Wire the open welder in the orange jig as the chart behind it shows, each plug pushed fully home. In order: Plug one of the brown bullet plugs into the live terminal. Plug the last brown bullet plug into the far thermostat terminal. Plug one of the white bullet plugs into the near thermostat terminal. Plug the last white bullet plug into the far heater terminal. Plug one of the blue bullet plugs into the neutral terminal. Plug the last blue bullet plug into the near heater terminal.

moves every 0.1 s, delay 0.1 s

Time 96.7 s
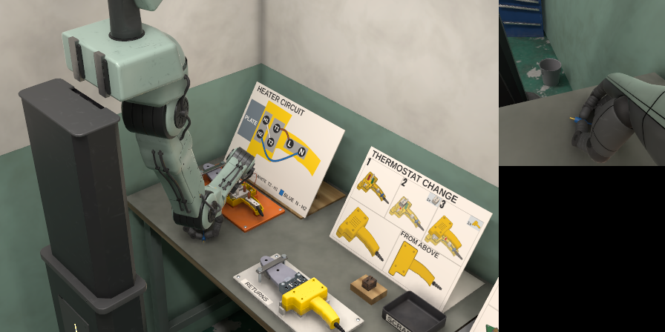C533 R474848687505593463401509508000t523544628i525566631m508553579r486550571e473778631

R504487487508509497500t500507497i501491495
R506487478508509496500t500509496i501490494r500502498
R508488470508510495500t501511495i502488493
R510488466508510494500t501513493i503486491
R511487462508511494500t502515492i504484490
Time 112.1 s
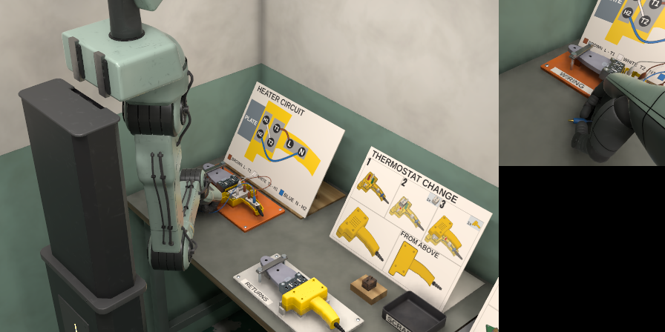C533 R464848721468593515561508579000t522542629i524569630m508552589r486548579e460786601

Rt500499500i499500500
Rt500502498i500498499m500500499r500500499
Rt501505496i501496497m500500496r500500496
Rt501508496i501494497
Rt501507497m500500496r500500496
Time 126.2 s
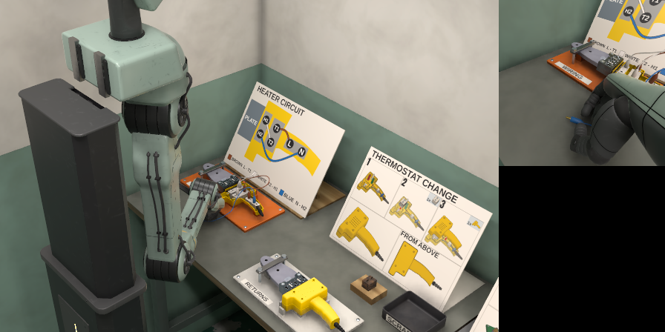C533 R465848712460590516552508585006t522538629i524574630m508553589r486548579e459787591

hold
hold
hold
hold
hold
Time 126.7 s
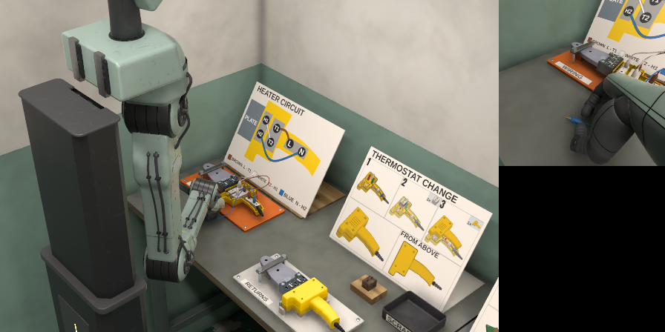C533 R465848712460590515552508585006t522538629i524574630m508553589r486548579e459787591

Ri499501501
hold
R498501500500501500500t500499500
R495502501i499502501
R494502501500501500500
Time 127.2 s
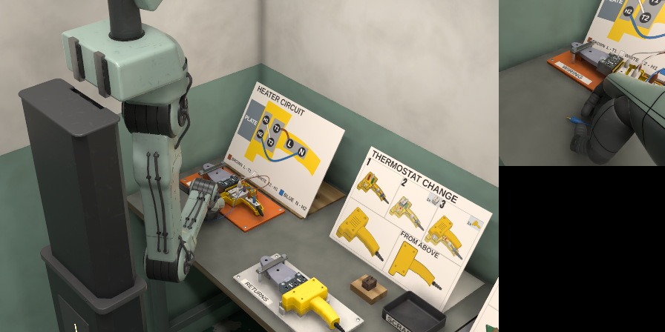C533 R465848712460590516552508585006t522538629i524574630m508553589r486548579e459786591

hold
hold
Rt500501500
Rt500504499i500497500
R498501499t500505499i501495500
hold
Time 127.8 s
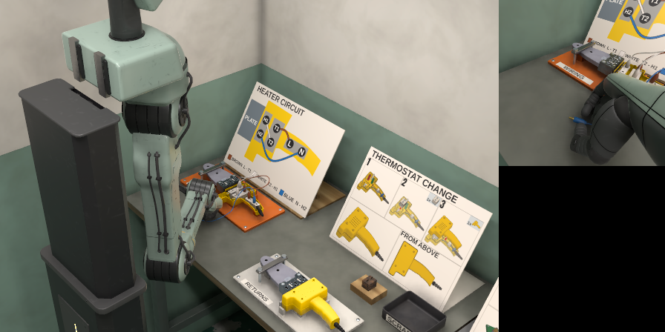C533 R464848712461590517553508585004t522539629i524574630m508553589r486548579e459786591

Rt500503500i501495500
Ri500496500
Rt500502500i500496500
Rt500503500i500496500
Rt500499500i500500501
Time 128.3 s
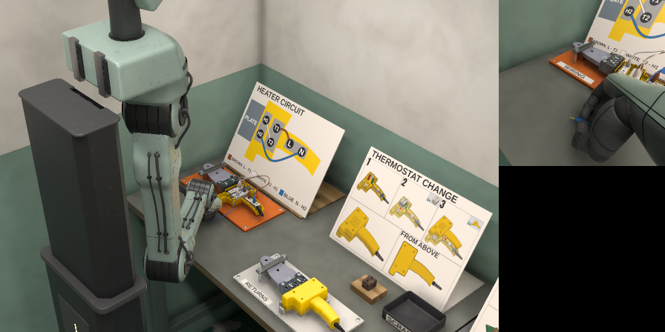C533 R463848712460590516553508585000t522543629i525567630m508553589r486548579e459787591

Rt500502498i500498498m500500499r500500499
Rt500503498m500500497r500501497
Rt501504498i501496498m500500496r500500497
Rt501504499m500500496r500500496
R500498500m500500496r500500497
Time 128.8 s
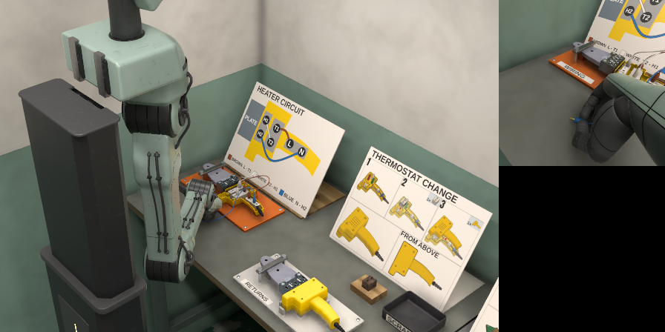C533 R463848712460590516553508585000t522544628i525567630m508553587r486549577e459787591

R501490501498499497500t501505498i501495498m500500496r500500497
R503481503496499493500t501506498m500500496r500501497
R509477508495498489500i501494497m500500496r500501497
R515478513494497486500t501507497i501493496
R520480516494498485500t501507497i501492496r500501498
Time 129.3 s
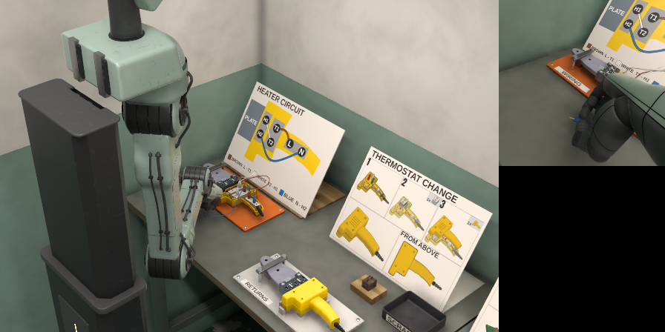C533 R466841714472595510552506585000t523544629i525567631m508553580r486550571e459787594

R521482517493498484500t500508496r500501499
R520484515493497484500t501509496i502491495m500500501
R518486514493498484500r500500501
R516489513493498483500t501510495i502490494
R513491512493498483500i501489494
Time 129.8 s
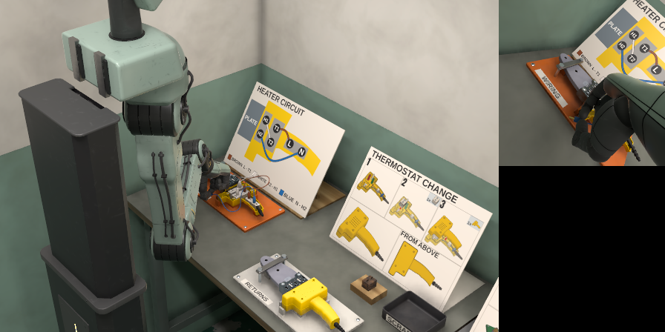C533 R479832722501600497550502587000t523545629i526567631m508553580r486550571e461785608

R512493511493498483500t501511494i501489493
R511494510494498483500i502488493m500500499r500500499
R511495510494497484500t502512494
R510495509493497484500
R509496508493498484500i500488492m500501499r500501499
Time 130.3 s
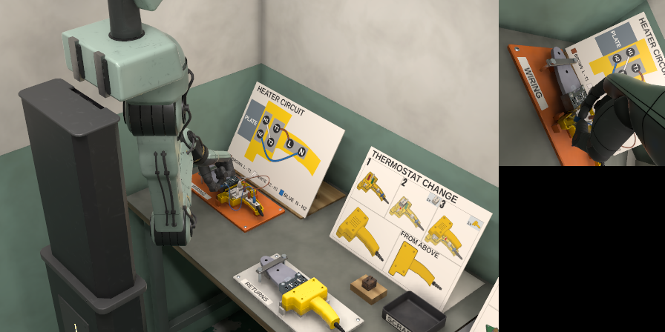C533 R487828727532594485546498589000t523545629i527566631m508553579r486550570e459783620

R509498508494498484500t501508496i499491494m500501497r500501498
R508499508494497483500t501507497i500492495r500501498
R508499507493497483500t502508496i502491495
R508499508493498484500i502492495r500500499
R507500507494498484500t501507496
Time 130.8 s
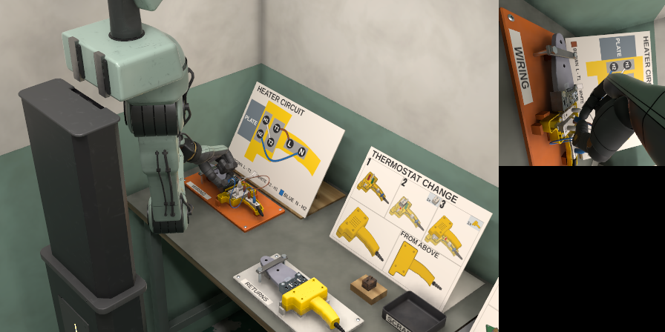C533 R493827731560576476541496591000t522545629i525566631m508554576r486552568e457780629

R507501507494498484500
R507502507495498485500t501509495i501490494
R504507505496498488500t501507496i501492495m500500499
R502512502497498492500
R501510500499499496500
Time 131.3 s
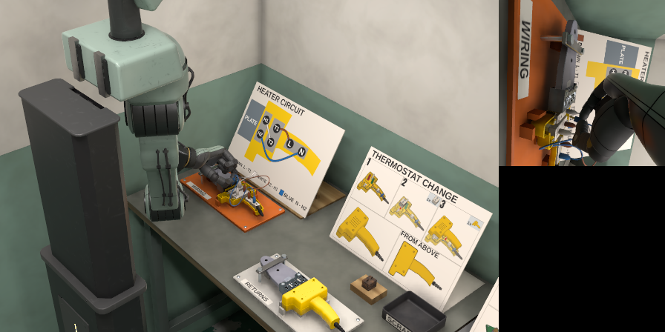C533 R497828734579555472537495593000t522544629i525566631m508554576r486551568e454776637

R500503500
hold
hold
R502503499
R505505498
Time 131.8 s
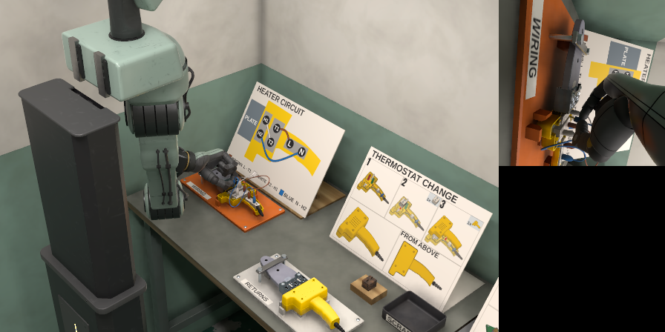C533 R497829734580553472536495593000t522544628i525566631m508554575r486551568e453776638

R504504498
R501502499
R499502499
hold
R498501499t502508497i502491495
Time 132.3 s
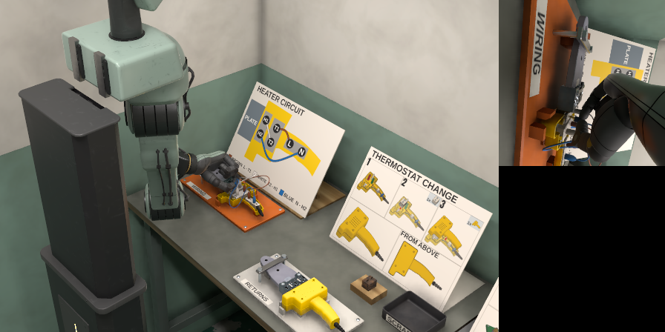C533 R498831733580553472536494593000t522545628i525566631m508554575r486551568e454776638

R498502499t502510496i502490494
R498502500t502512495i502488493
R498501500t501510495i501489493
Rt502511494i502488492
Ri502489493r500501499
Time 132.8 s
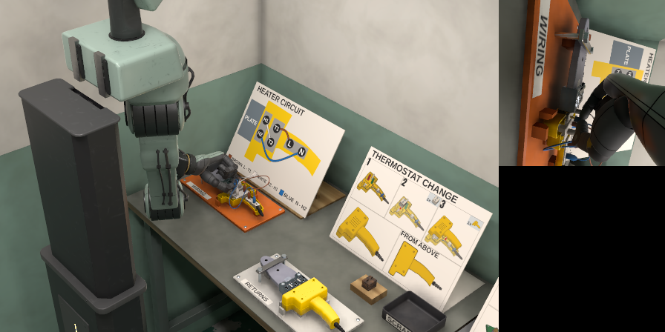C533 R497831733580553472536495593000t522545629i525566631m508554575r486551568e453776638

Rt502508496i502491494
Rt502510495i502489493
Rt502512494i503487492
R499501500t502514493i503486491
R498501501t503516491i504484489
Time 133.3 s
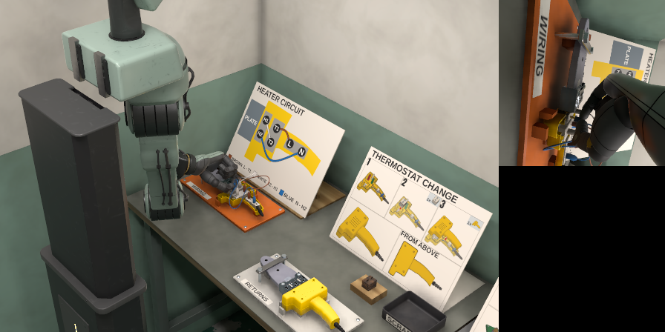C533 R497831733580553472536495593000t522545629i525566631m508554575r486552567e453776638

Ri504483489
R498502502t503516491
R497502502
R497502502
R498503502
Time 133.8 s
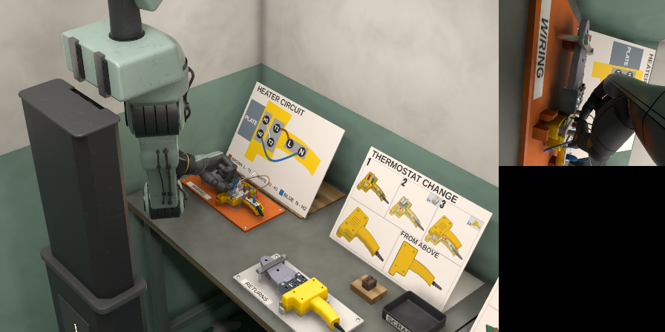C533 R497832734580553472536495593000t522545629i525566631m508554575r486552567e453776639

hold
R498503501
hold
hold
R498503502498500497500
R497503502497500494500
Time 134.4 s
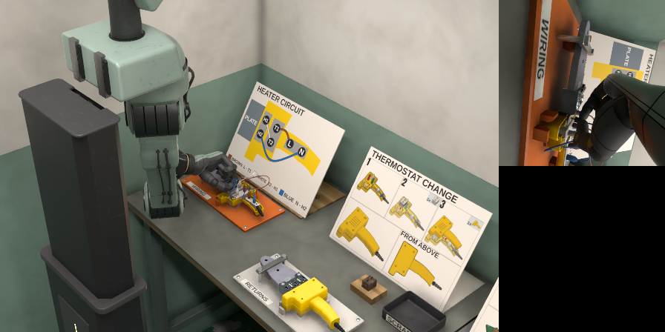C533 R496832734580553472536495593000t521545629i525566631m508554575r486552567e453775639

R496502502497500493500
R497502502498500495500
R498503502499500497500
R498503501
hold
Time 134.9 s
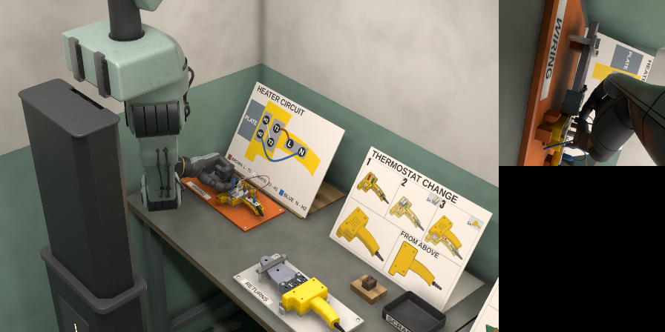C533 R496832734585544470536495593000t521545629i525566631m508554575r486552567e451773643

hold
R498503501t505518490i505481486
R498504501
R498506502t505519489
R498507502
R499508501
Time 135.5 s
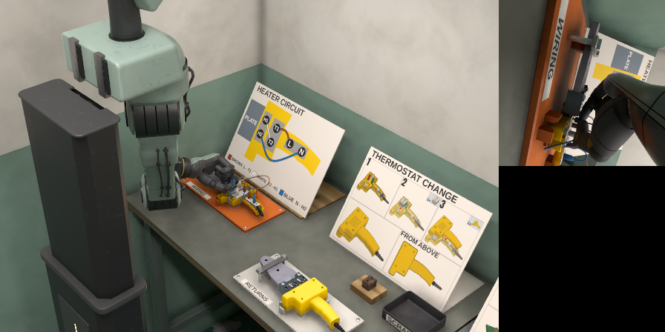C533 R496832734585543470536495593000t521545629i525566631m508554575r486552567e451772644

R499508501
R499508501
R499506501
Rt505519488i504481487
hold
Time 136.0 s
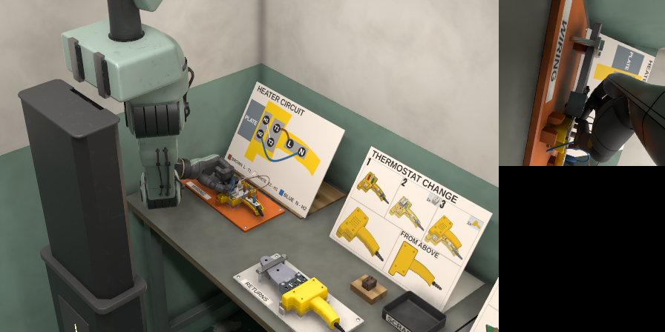C533 R496833734585544470536494593000t520545629i525566631m508554575r486552567e451772645

Rt504515492i503485491
R499505501t501505497i501495497
R500504501t500499500i499500500
R500503501i500501500
R500502501t500499500
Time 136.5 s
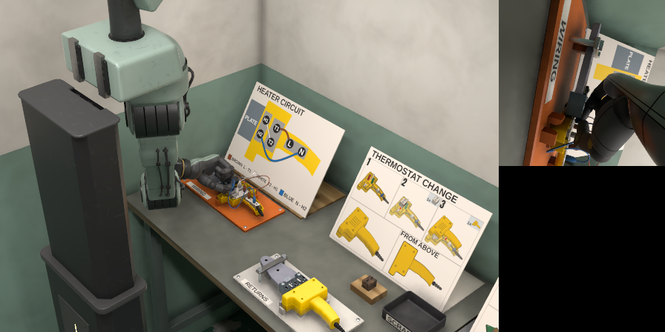C533 R496833734585544470536494593000t520545629i525566632m508554575r486552567e451772645

R500501501t500499500i500502500
R500500501t500497500i499505500
R501499500500500502500t501492500i499510499m500499504r500498504
R502497500500500505500t502493500i499511499m500498508r500498506
R502496499500500506500t502497500i499509499m500499510r500499506
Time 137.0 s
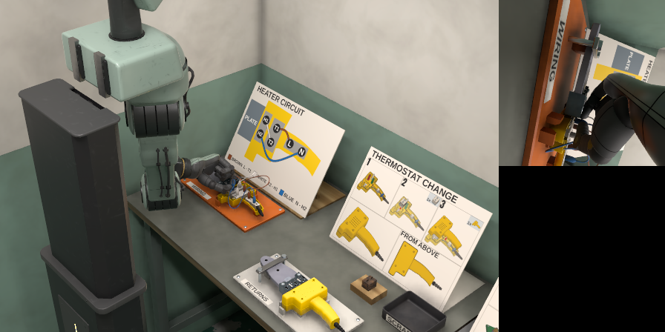C533 R496833734584545470536495593002t520541629i524570631m508554576r486552567e451773643

R502496498501500505500m500499508r500499507
R502498498501500503500i500498500m500500506r500499506
Rt500501500r500498505
Ri500496501m500501502r500499503
hold
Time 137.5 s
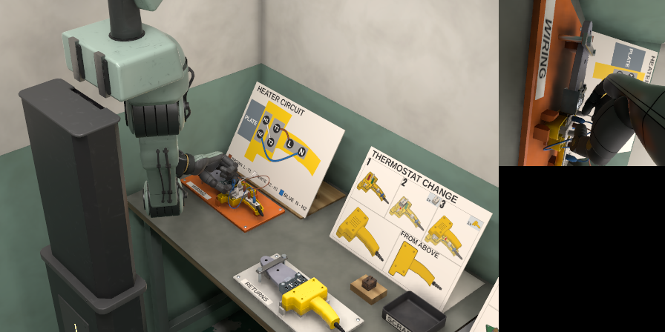C533 R496832734580552471536496593007t522538629i523577630m508552588r486549578e453775640

Rt500499500i500499500m500500501
Rt500503500i500496500m500500501
R500501500i501494500
hold
Rt500503500i501494500
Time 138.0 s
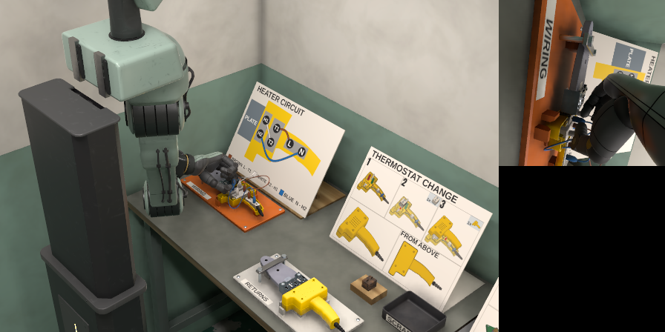C533 R496832734580552471536496593003t522540629i524572631m508552589r486549579e453775640

Rt500503500i501494500
Rt500503500i500494500
Rt500499499i500499499
Rt501507496i501493495m500500498r500500499
Rt502514492i503487491m500499496r500500496
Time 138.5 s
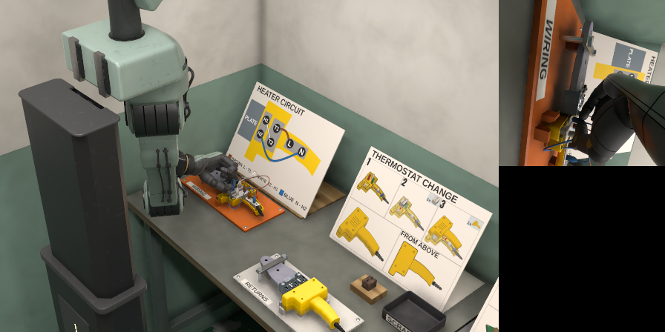C533 R496832734580552471536496593000t522542629i525566632m508552590r486549579e453775640

Rt503520489i504482488
Rt502517491i503484489m500500496r500500496
R500501499t502513494i503486492m500500496r500500497
R499502499t502508496i502490494m500500496r500500497
R499504499t502510495i502489493m500500496r500501497
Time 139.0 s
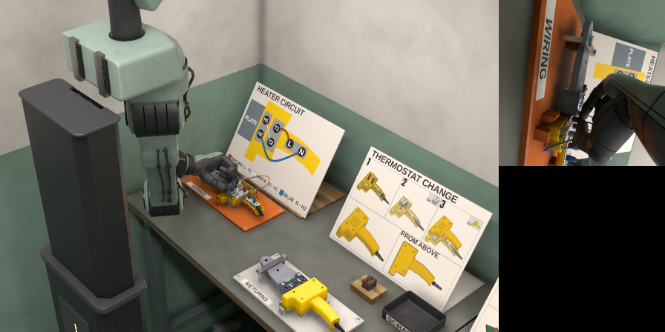C533 R496832734580552471536496593000t522544628i525566631m508552583r486549574e453775640

R500505499t502512494i503487492m500500496r500501497
R500507499t502514493i502485491m500500496r500501497
Rt503515492i503483489r500501497
R500505499t504517491i504482488m500501498r500501497
Rt504518490i504481487r500501498
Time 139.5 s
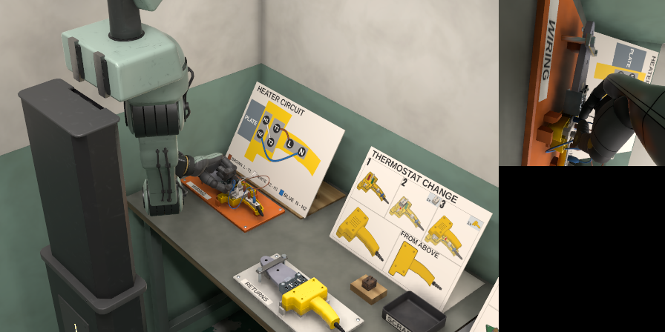C533 R496833734581552471536496593000t521544628i525566631m508552578r486550570e453775641

Rm500502498r500501499
hold
Rt503514493i503485491m500501499
R500504500t501505498i501495497m500499501
R500503500t500499500i500501500
R500502501
R501501501t501499500i500501500
R501500501t501499500i500501500
R500497501t501497500i500504500
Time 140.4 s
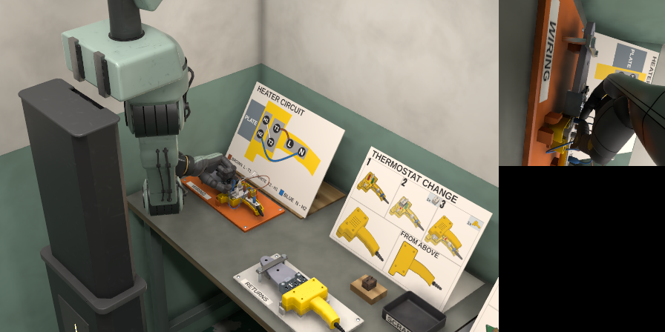C533 R496833734580552471536496593000t520543628i525566631m508553577r486551568e453775641

R496488503t501492501i499510500m500499504r500498504
R490479504500500501500t501491501i499511500m500500507r500499506
R479476505501500504500t501495501i499507500m500499508r500499506
R471477505503501508500t501499500m500500508r500499507
R472479496504502511500m500500506r500499506
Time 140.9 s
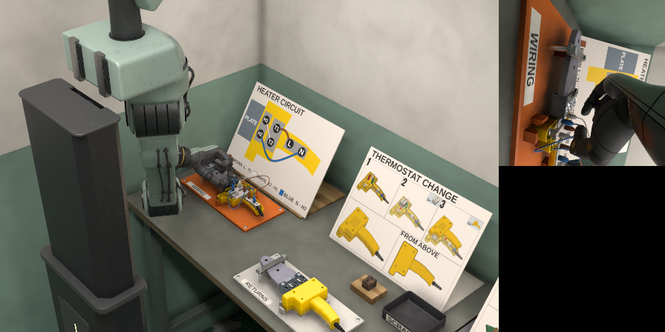C533 R491826736579554471536497593011t522534629i524577631m508552583r486550573e451775640

R478482485504503513500t500501500i500499500r500499505
R482485478504504514500
R485486478504505514500
R488489481503504511500
R491492487502503508500
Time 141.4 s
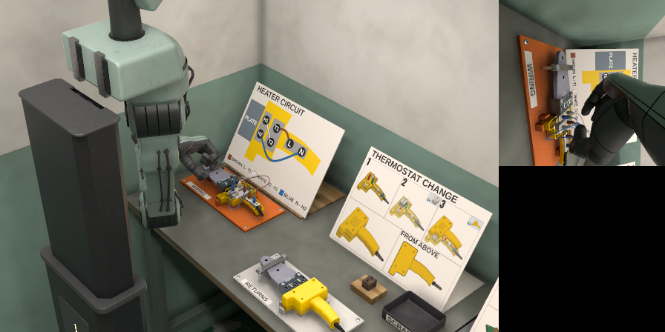C533 R478817729562574473542498591010t522536629i524577631m508552589r486549579e451779631

R496496493
hold
hold
R500500500
hold
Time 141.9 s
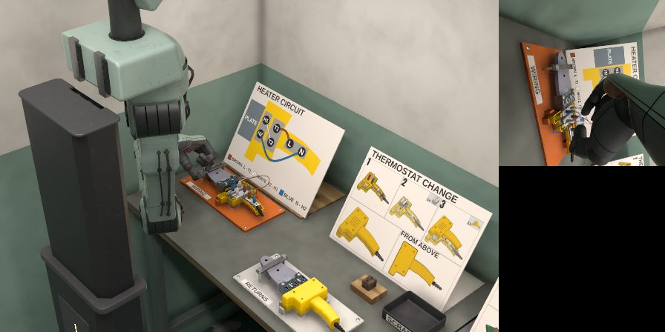C533 R475815725556579473544499590009t522536629i524577631m508552589r486549580e452780629

hold
R500500500500500501500
hold
hold
hold
hold
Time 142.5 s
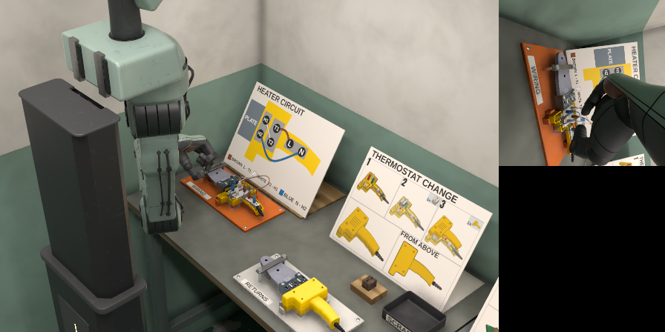C533 R475815725555579473544500590009t522536629i524577631m508552589r486549580e452780629

hold
hold
hold
hold
hold
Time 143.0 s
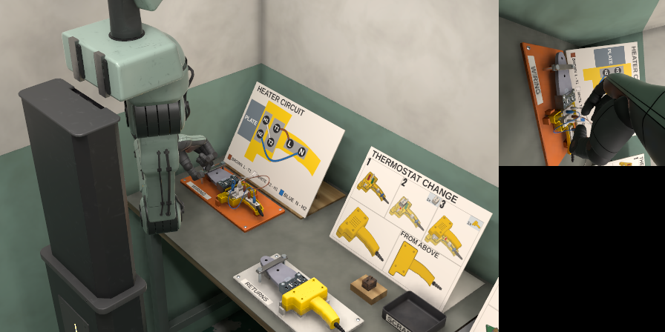C533 R475815725555579473544500590009t522536629i524577631m508552589r486549580e452780629

done
